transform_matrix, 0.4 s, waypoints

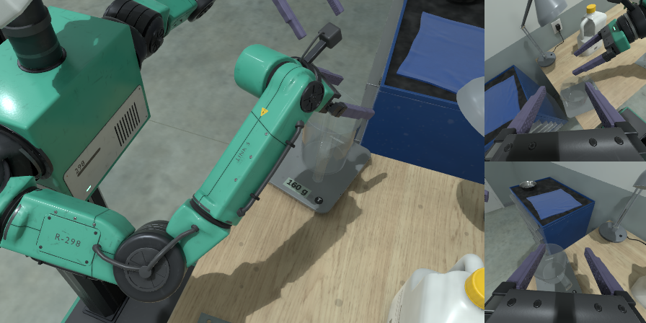R 488 222 261, 49 66 -57, 76 -64 -8, 80. L 393 318 332, 71 -31 -63, -51 -84 -16, 80. Camera 512 -356 755, -23 58 -78, 93 37 0
right matrix: 0.420 0.762 0.494 0.488 0.392 -0.643 0.658 0.222 0.819 -0.083 -0.568 0.261; gripper: 0.080
left matrix: 0.477 -0.513 0.714 0.393 -0.439 -0.843 -0.312 0.318 0.762 -0.164 -0.627 0.332; gripper: 0.080

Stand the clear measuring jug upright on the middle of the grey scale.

done
